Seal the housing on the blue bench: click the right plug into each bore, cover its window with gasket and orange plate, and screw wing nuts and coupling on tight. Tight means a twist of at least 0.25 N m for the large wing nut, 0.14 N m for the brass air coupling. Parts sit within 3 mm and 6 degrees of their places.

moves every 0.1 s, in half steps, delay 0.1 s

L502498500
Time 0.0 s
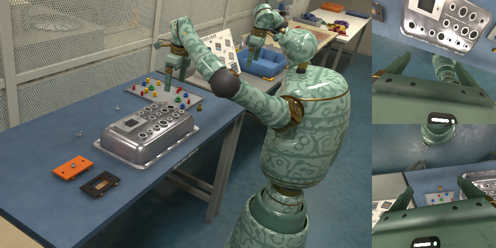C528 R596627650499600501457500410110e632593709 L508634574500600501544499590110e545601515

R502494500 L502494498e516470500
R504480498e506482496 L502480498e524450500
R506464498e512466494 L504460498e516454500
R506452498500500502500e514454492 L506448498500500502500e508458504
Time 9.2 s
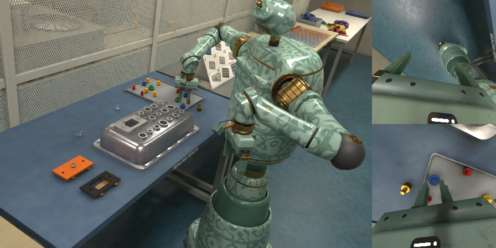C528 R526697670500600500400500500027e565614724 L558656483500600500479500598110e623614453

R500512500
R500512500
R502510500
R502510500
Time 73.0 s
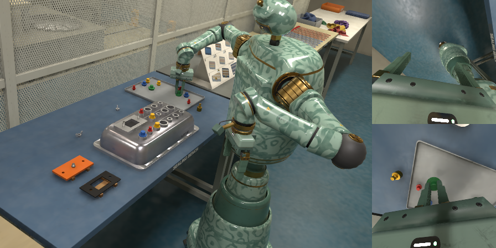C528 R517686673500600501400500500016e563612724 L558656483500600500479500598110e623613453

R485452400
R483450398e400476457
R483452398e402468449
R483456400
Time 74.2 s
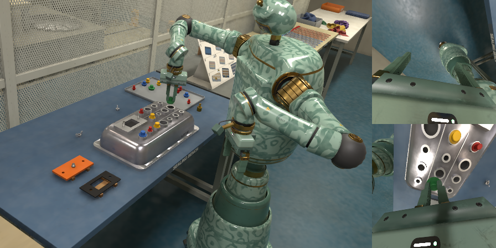C528 R507668606500600501400500500016e511604675 L558656483500600500479500598110e623613453

R481504392
R483514412
R487526438
R494536468
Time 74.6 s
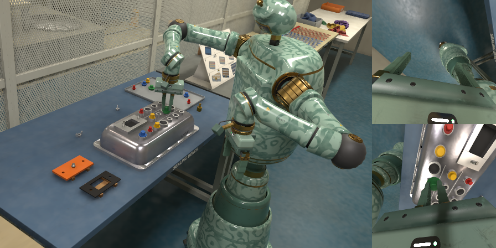C528 R504670586501600501400501500016e506606656 L558656483500600500479500598110e623613453

R496538490
R498526500
R498510502
hold
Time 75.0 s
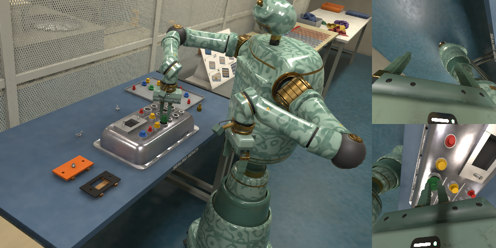C528 R503676583500600500400500500016e506609655 L558656483500600500479500598110e623613453

hold
hold
R500500502
R500502502
R500506500
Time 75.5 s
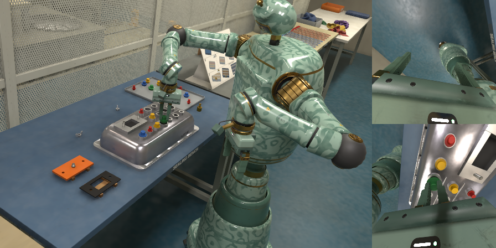C528 R503676583500600500400500500016e506610655 L558656483500600500479500598110e623613453

R500510500
R502510500
R502510502
R502510502
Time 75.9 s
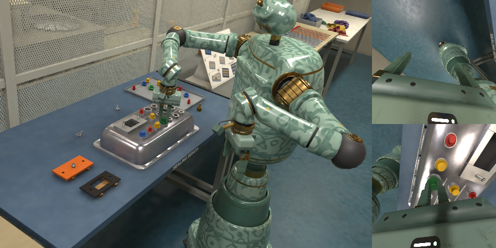C528 R503678583500600500400500500016e506611655 L558656483500600500479500598110e623613453

R500512500
R500512500
R502516500
R502520502
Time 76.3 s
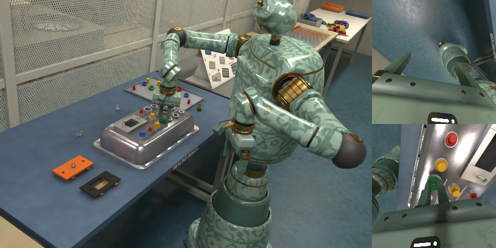C528 R503679583499600500400499500016e506611655 L558656483500600500479500598110e623613453

R502524502
R502528502
R500500500500500500500
hold
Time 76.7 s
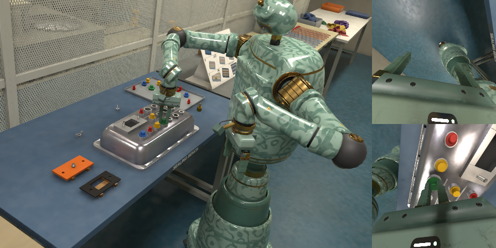C528 R503679583499600500400499500016e506611655 L558656483500600500479500598110e623613453

hold
hold
hold
hold
R502498500
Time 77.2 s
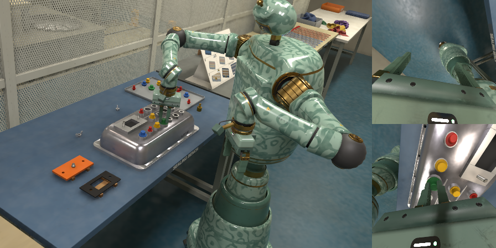C528 R503679583499600500400499500016e506611655 L558656483500600500479500598110e623613453

R502496500
hold
hold
R502498500500500498512
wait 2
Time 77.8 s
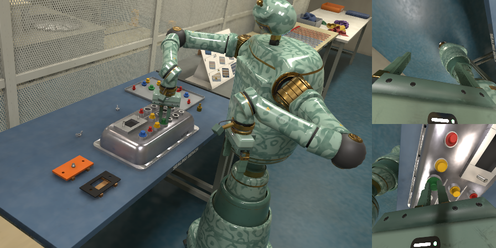C528 R503679583500600500400500500028e506611655 L558656483500600500479500598110e623613453

R500494502
R500472504
R502452512500500500504
R510454544
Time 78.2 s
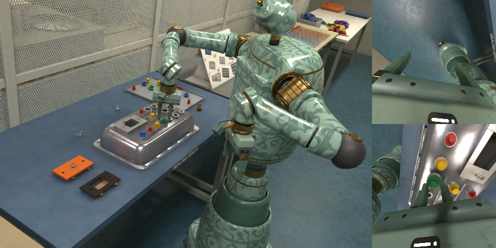C528 R503674584500600500400500500032e506608656 L558656483500600500479500598110e623613453

R521472580
R525488602
R525496608
R527500608
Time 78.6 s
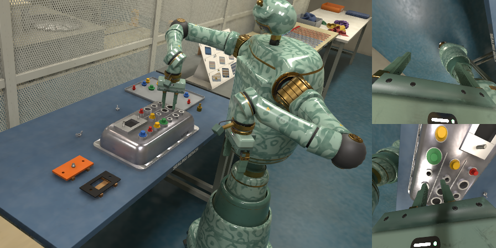C528 R507670603500600499400500500032e511605675 L558656483500600500479500598110e623613453

R527502610
R527502610
R527502610
R527506608
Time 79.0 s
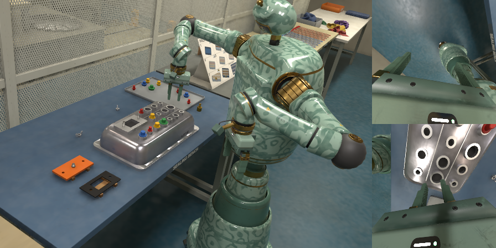C528 R513671626499600499400499500032e523605697 L558656483500600500479500598110e623613453

R525512610
R525518608
R527524606
R527526606
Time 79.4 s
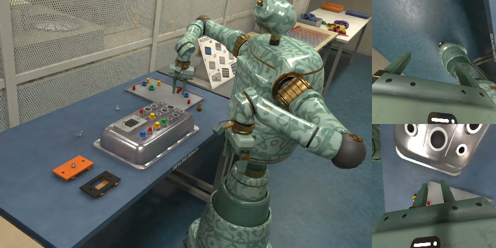C528 R518674648500600499400500500032e544608716 L558656483500600500479500598110e623613453

R525528606
R525528608
R525528608
R527528608
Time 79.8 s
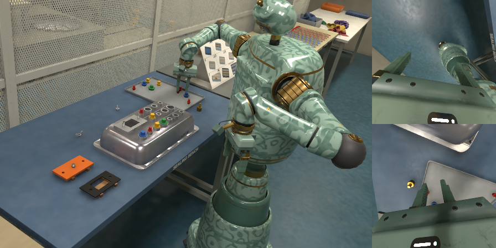C528 R522680670500600499400500500032e570613725 L558656483500600500479500598110e623613453

R527528608e608512511
R525528608e596512503
R523528606e584506497
R523532600e568500495
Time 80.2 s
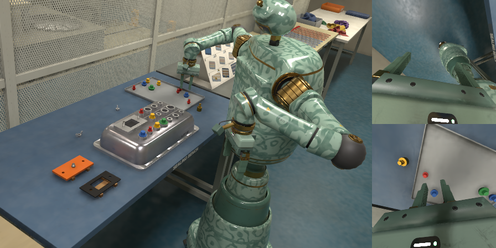C528 R527686693500600499400500500032e590615726 L558656483500600500479500598110e623613453

R521536586e550500496
R515540556
R506542526
R502526508
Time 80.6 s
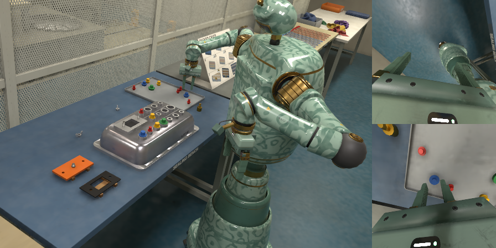C528 R530694705500600500400500500032e596615725 L558656483500600500479500598110e623612453

hold
R502500500
hold
R500500500500500500495
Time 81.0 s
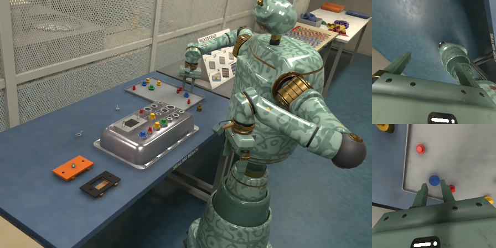C528 R531695705500600500400500500032e596615725 L558656483500600500479500598110e623612453

R500508502
R500516506
R500518504
R500518502
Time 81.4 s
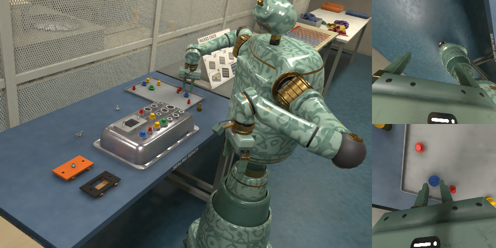C528 R530698706500600500400500500027e595615725 L558656483500600500479500598110e623612453

R500516500
R500512500
R500510500
R500510500e500506502
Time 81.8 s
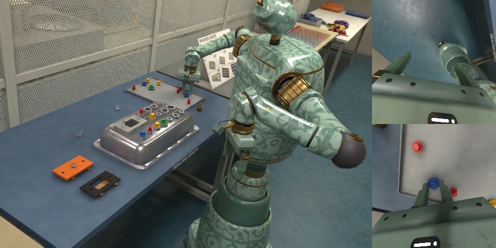C528 R530701706500600500400500500027e593616726 L558656483500600500479500598110e623612453

Re502506500
hold
hold
R502502500500500500473
hold
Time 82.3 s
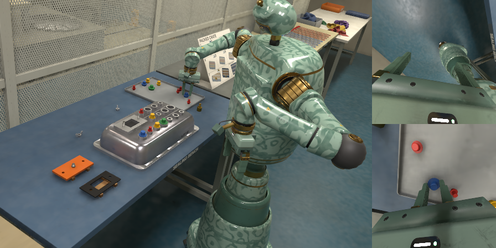C528 R530702706500600500400500500027e594617725 L558656483500600500479500598110e623613453

hold
hold
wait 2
R500476498
R496450490
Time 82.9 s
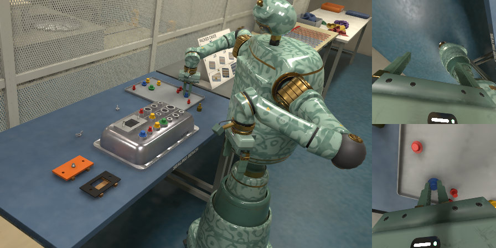C528 R530701706500600500400500500016e594616725 L558656483500600500479500598110e623613453

R482440462
R469444434e460500506
R459452414e436502505
R455458406e416498503
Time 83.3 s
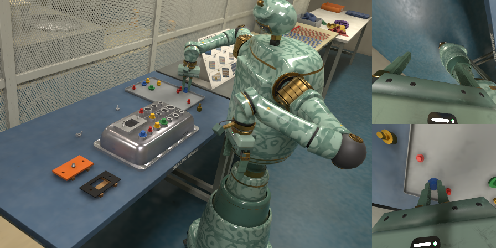C528 R527691699500600500400500500016e591615726 L558656483500600500479500598110e623613453

R455462404
R455462404
R455462406
R455462404
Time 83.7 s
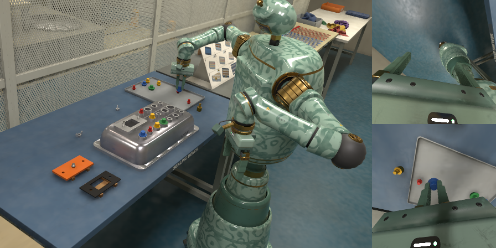C528 R516681676500600501400500500016e566613724 L558656483500600500479500598110e623613453

R453460404
R453460404
R455462404e400466449
R455466404e403468437
